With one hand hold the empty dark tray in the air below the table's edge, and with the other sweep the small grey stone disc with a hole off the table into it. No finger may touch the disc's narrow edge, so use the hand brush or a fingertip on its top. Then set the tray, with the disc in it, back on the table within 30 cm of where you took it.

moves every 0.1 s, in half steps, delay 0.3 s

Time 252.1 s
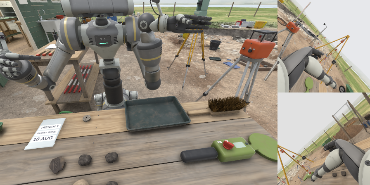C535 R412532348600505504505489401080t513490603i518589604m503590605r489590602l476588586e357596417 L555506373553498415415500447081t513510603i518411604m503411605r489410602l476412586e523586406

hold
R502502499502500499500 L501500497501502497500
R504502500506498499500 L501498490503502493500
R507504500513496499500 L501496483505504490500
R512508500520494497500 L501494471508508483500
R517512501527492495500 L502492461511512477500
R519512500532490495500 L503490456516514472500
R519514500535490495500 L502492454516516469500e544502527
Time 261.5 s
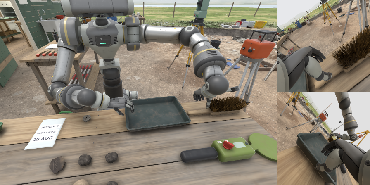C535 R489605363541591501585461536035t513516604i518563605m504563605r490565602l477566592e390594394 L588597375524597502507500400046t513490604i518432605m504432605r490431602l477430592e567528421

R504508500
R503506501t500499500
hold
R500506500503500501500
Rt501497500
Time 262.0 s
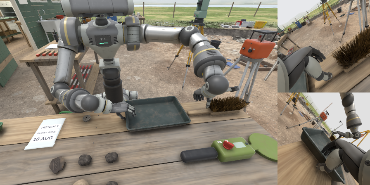C535 R490611363541591501585461536034t512516604i518563605m504563605r490565602l477566592e392595396 L588597375524597502507500400046t513490604i518432605m504432605r490431602l477430592e567528421

hold
Rt501499501i500498500m500499500r500498500l500498500
Rt501503501i500495500m500496500r500495500l500495500
Rr500495500l500495500
Rt501504500i500495500m500496500r500495500l500495500
Rt500504500i500495500m500496500r500495500l500495500
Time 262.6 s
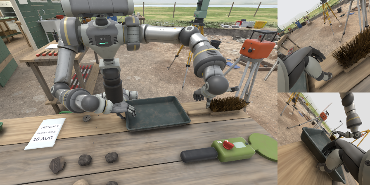C535 R490611363541591502585461536033t512517604i517562605m504563605r490563602l477565592e392595396 L588597375524597502507500400046t513490604i518432605m504432605r490431602l477430592e567528421

Rt500504500i500495500m500496500r500495500l500495500
Rt500503500i500495500m500496500r500495500l500495500
Rt501503500i500495500m500496500r500495500l500495500
R500500500t500503500i500495500m500496500r500495500l500495500
Rt500504500i500495500m500496500r500495500l500495500
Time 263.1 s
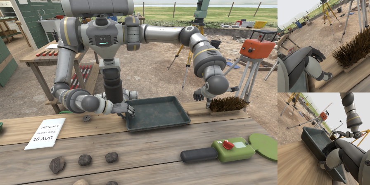C535 R490611363541591502585461536019t512524604i517554605m504556605r490555602l476556592e392595396 L588597375524597502507500400046t513490604i518432605m504432605r490431602l477430592e567528421

Rt500504500i500494500m500496500r500495500l501495500
Rt500505500i500494500m500496500r500495500l501495500
Rt500505500i500494500m500496500r500495500l500495500
Rt500505500m500495500r500496500l500496500
Rt500500499i500498499m500495500
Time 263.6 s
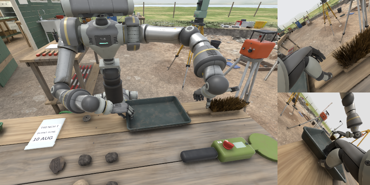C535 R490612363541591502585461536007t512528605i518546606m504550605r490547602l477548592e392595396 L588597375524597502507500400046t513490604i518432605m504432605r490431602l477430592e567528421

Rt500500499m500495500
Rt502519493i499489496m500498498r500496500l500497500
Rt504535484i498483492m500495496r500495500l500496500
Rt507544472i497477487m500493494
R500494500t506540474i497475486
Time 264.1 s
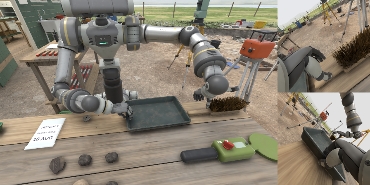C535 R490611363541591502585461536002t512528605i518542605m504543605r490543602l477544592e392595396 L588597375524597502507500400046t513490604i518432605m504432605r490431602l477430592e567528421

R500488500499500498500i496474485m501492496r502492495l501498499
R500480500r502491495l502497499
R500472500500500496500
R500460500501500490500
R497454499503498486500m502494496r502495497l500499500
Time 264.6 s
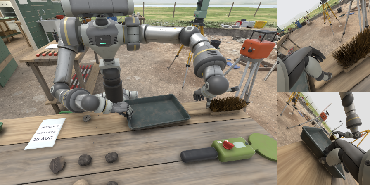C535 R490610363541591501585461536000t513533604i518542606m502541603r489539603l476540592e392595396 L588597375524597502507500400046t513490604i518432605m504432605r490431602l477430592e567528421

R497456499504498483500
R497462499503498482500
R498474501502498485500
R500484500
R501492502501500494500
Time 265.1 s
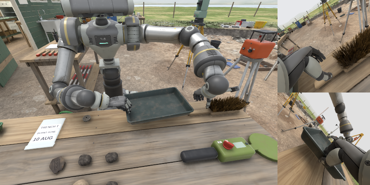C535 R490599363550587503580452536000t513532604i518542606m502541603r489539602l477539592e391594395 L588597375524597502507500400046t513490604i518432605m504432605r490431602l477430592e567528421

hold
hold
Rt504539474m502493496r502494497
hold
R497500511
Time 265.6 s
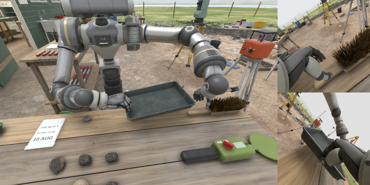C535 R490596363555584504577448536000t513532604i518542606m502541603r489539602l477539592e391595395 L588597375524597502507500400046t513490604i518432605m504432605r490431602l477430592e567528421

R495502526500500500500
R490504548499502503500
R483506569500504504500e469522533
R481510587500504504500e463526544 Le499492498
R479510600500504504500e458524547
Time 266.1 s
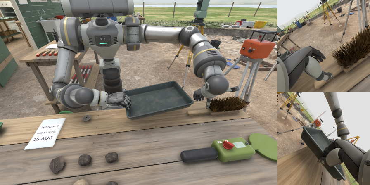C535 R489596367554584504578448536000t513532604i518542606m504541603r489539603l477539592e389596396 L588597375524597502507500400046t513490604i518432605m504432605r490431602l477430592e567528421

R478510605501504506500e459520548
R478510605501506506500e464520552
R477512601500506507500
R475514597500504504500
R466522582500502504500
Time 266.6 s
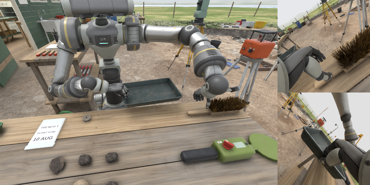C535 R483599393548587501583454532000t513532604i518542606m504541603r489539603l477539592e379601407 L588597375524597502507500400046t513490604i518432605m504432605r490431602l477430592e567527421

R455534560500502504500
R444548534t503539475r502493496
R436558514e415470545
R429566499e411456535
R424570490e417450532
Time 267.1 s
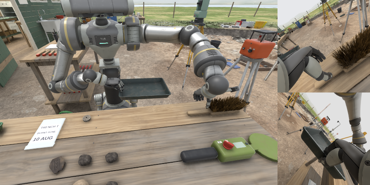C535 R473606414543590500586459529000t513532604i518542606m504541603r489539603l477539592e368605423 L588597375524597502507500400046t513490604i518432605m504432605r490431602l477430592e567527421

R423568489e426446529
R423566489e437446524
R422556487
R419542486 L500502500
R413526485 L503508501
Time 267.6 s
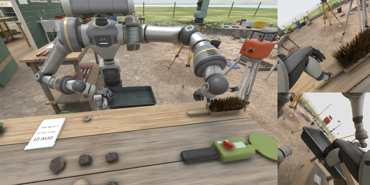C535 R453625413543590500586459529000t513532604i518542606m504541603r489539602l477539592e345594433 L588597375524597502507500400046t513490604i518432605m504432605r490431602l477430592e567527421

R410512483 L506514499
R411504482 L509524499
R411500482 L511534498499502498500
R417498480 L513542499
R425498478 L512544500
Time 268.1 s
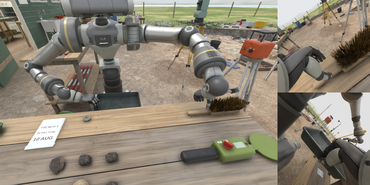C535 R429633409543590499586459529000t513532604i518542606m504541603r489539602l477539592e331578438 L589599375524597502507500400046t513490604i518432605m504432605r490431602l477430592e567528420

R444496473 L509540499
R462496469 L504532500
R481496469 L502522499
R497494472 L500516500
R503496477 L500510500
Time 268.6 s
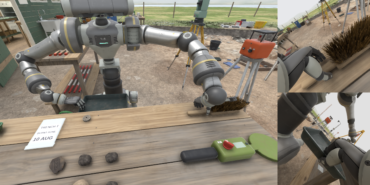C535 R410633402543590500586459529000t513532604i518542606m504541603r489539602l477539592e324565440 L592610375525597501506500400046t513490604i518432605m504432605r490431602l477430592e565534417

R503498486t503538475r502492495l501498499
hold
Lm499499501r499500501
hold
hold
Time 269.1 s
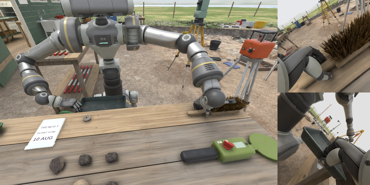C535 R408632396543590500586459529000t513532604i518542606m504541603r488538602l477539592e325567438 L592613375524597502506500400045t513490604i518432605m504432605r490431602l477430592e564536416

L500506500r499500501
L500502500t500498500i500502500m499501500r499502501l499501500
Lt500495500i500505500m500505500r499505500l499504500
Lt500495500i500505500l500504500
Rr504492495l499500499 Lt500495500i500505500m500505500r500505500l500504500
Lt500496500i500505500m500505500r500505500l500505500
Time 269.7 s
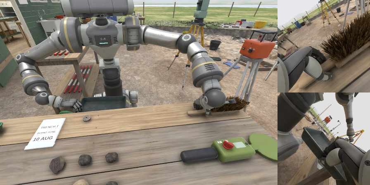C535 R409632396543590500586459529000t513532604i518542606m504541603r488538602l477538592e325567438 L592612375524597502506501400045t513489604i518432605m503432605r490431602l477430592e564536416

Lt500496500i500505500m500505500r500505500
Lt500496500i500505500m500505500r500505500l500505500
Lt500496500i500505500m500505500r500505500l500505500
Rt502538476l501500500 Lt500496500i500505500m500505500r500505500l500505500
Lt500501500i500501500m500505500r500505500l500505500
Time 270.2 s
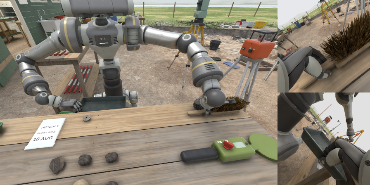C535 R409632396543590500586459529000t513532604i518542606m504541603r488538602l477539591e325567438 L592612375524597502506500400030t513482605i517440605m503440605r490435602l477437592e564536417

Lt500498500i500501500m500501500r500505500l500506500
Lt501486497i500506498m500502499r500506500
Lt502474492i500512496m500505498r499507501
Lt503469488i499516495m500508497r499505501
Lt503471488i499516494r499503501l500502499
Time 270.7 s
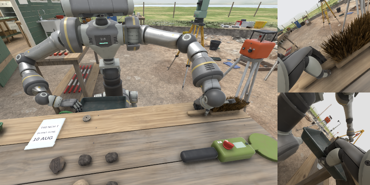C535 R409632396543590500586459529000t513532604i518542606m504541603r488538602l477540591e325567438 L592612375525597501506500400024t513482605i517444606m503446605r490442602l477445592e564536417

L501500497t503471488i499518494m501510496r500503499l500503499
L501496497r501504499
L500486500497500499500l501501500
L499470503
L497452502493500500500
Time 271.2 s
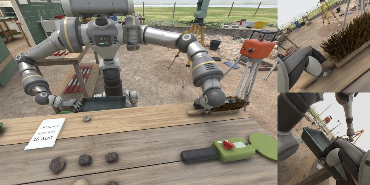C535 R409632396543590500586459529000t513532604i518542606m504541603r488538602l477540591e325567438 L592612375524597502506500400020t513477604i517444605m503445605r489446603l476448591e564536417

L496440500487500498500t500474490i500516494m500508497r500502499l500501500
L494424501482498497500t499478492i501515495
Ri497474484m500493495r504491494 L492414502479498496500t500475490i501516494
L492408502478500495500t500472489i500518494m500509497l500501500e523456556
L492410502476500496500t500471488e519462554
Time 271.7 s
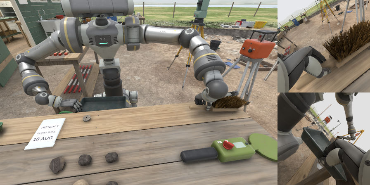C535 R409632396543590500586459529000t513532604i518542606m504541603r488538602l477540591e325567438 L591602374525597496505494400020t514478604i516444606m504446605r490447603l477448592e568529422

Rt502538476r503492495 L492420502480500498500
L493434504485500498500r500504499l500501500
L496456500489500497500
Rm502493495r504491495 L497472499493500497500
L500486500
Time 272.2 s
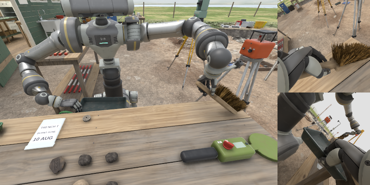C535 R409632396543590500586459529000t513532604i517542605m502541603r489538602l477540591e325567438 L589579374528593476505473404020t513478604i518444606m503445605r490448602l477450592e574519437

L500496500499500498500
hold
hold
L489494502
L476490503497500499500
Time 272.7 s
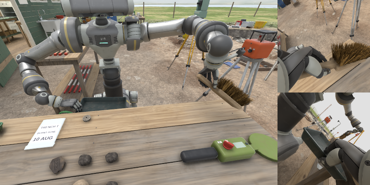C535 R409632396543590500586459529000t513532604i517542605m502541602r489538602l477540591e325567438 L589571374529591470505467406020t513478604i518444606m503446605r489450602l477450592e575518441

Rt501538476m502492495r503492495l499500500 L459484502496498500500
L440482502492496502500
L422482499487494501500
Rm499494496r504490494l501500500 L411486496482492502500e499492503
L406490492477490505500e498490501
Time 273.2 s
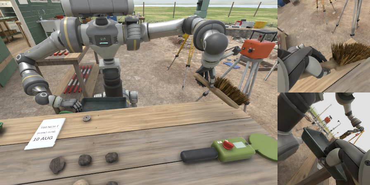C535 R409632396543590500586459529000t512532604i517542605m503541603r489538602l477540591e325567438 L584570375529591469506466406020t513478604i518444606m503446605r489450602l477450592e575518442

Rr503491495 L405496490475488506500e498490501
Rr502493496 L403500487474486507500
Rm498493496r501495497 L401502483471486506500
Rr499497498 L400504482469488507500
L402502482470488509500e488486477
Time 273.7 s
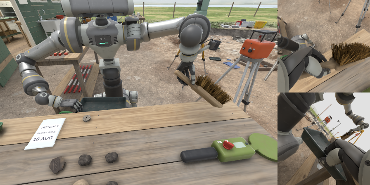C535 R409632396543590500586459529000t513532604i517542605m506541603r490538602l477540591e325567438 L560566372529584455515450415020t513478604i518444606m503446605r489450602l477450592e575516443

Rt501537477r500494496 L402500482471486511500
Rt502537477m501492495r502491495l502498499 L401496481471486511500
L403494480474488511500
L403490480475490513500e473480456
Ri497474485m498493496r500495497l501499500 L401486481477490516500e467476454
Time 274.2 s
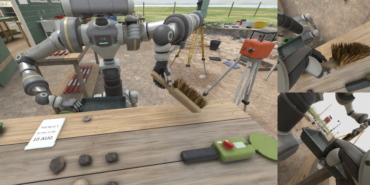C535 R409632396543590500586459529000t512532604i517542605m503542603r489540602l477541591e325567438 L532567367530571437529430435020t513477604i517444606m503446605r490450602l477450592e572513436

Rr500497498 L404482481481490519500e468480456
Rr500495497 L408478484484494524500t499472489i499519493m501509497l500501500e470484462
L411476484489496528500e475492466
L416474486491498531500e478498471
Rm501492495r501493496l502497499 L422476487492502533500e485500479
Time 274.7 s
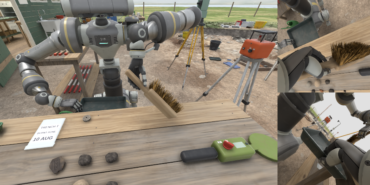C535 R409632396543590500586459529000t512532604i518543606m504542603r490540602l477541592e325567438 L505563360529560425546423456020t514477604i517444606m503446605r490450602l477450592e564508424

L430476489495504534500e491504485
Rr502492496 L435478490498504534500e494510487
L442478493498506534500e498516489
L445482494499508536500e502520492
L451484493500508535500
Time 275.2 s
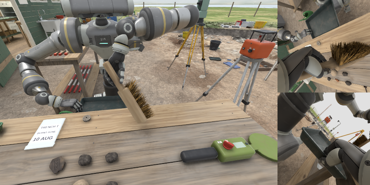C535 R409632396543590500586459529000t512532604i518542606m506542603r489539602l478540592e325567438 L482557356511560421567437462020t514477604i516444606m503446605r489450602l477451592e559507417

L452484494500506535500
L451486497500506535500
L455488495500508535500
L462488495501506532500
L467490497501504528500t499472489l500499500
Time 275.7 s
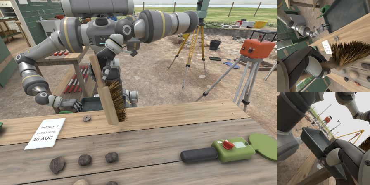C535 R409632396543590500586459529000t512532604i518542606m507542603r490539602l478540592e325567438 L466552354486559420583462458020t513478604i516444606m503445605r489450602l477451592e559513414

L476492499500504519500
L486496499500502512500
hold
Rt503537477m498491495r501493496l502498499
hold
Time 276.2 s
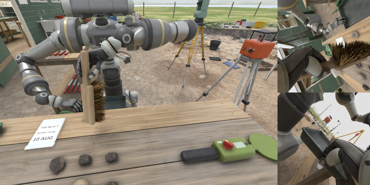C535 R409632396543590500586459529000t512532604i518542606m507542603r490539602l478540592e325567438 L455549353467553422587486454020t512478604i516444606m503445605r489449602l477451592e558520411

hold
Rm502495497r504490495 L489502502498500501500
L477506505499500503500
L460514508498498504500e479488480
Rm500493496r504490494l501499499 L445520510498496504500e468490470
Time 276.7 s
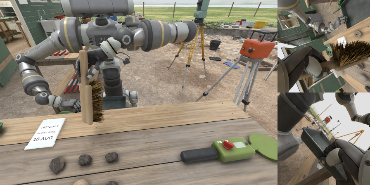C535 R409632396543590500586459529000t512532604i518542606m502541603r488538602l478539591e325567438 L455549353466552422588488453020t511478604i516445606m503445605r489449602l477450592e558521411

L436526514499496506500e459512460
Rr503491495l500499499 L433532513497496507500e457542456
Rr502493496 L445534510497496507500e463554462
Rr501495497 L462530511
Rr499498498 L482526513
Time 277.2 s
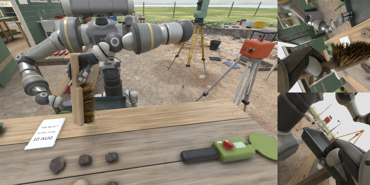C535 R409632396543590500586459529000t513532604i518542606m504541603r490538602l478539591e325567438 L443553355466550420589490456020t511478604i516445605m503445605r489449602l477450592e551521404

L496518512500500500500
Rr500496497 L505512516503498498500
Rr501494497l502499500 L511506522507500496500
L514502527510500496500t502472489l500501500
L517498532511500495500e512478512
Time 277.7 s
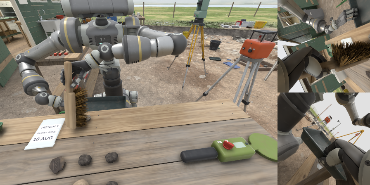C535 R409632396543590500586459529000t513532604i518542606m504541603r490539602l477539591e325567438 L434561358466548419590492457020t511478604i516445605m503445605r489449602l477450592e545532398

L519498538513500494500e513472513
L520500540514500492500
L517502536514500492500
L514500531511500495500
L511502522510500496500
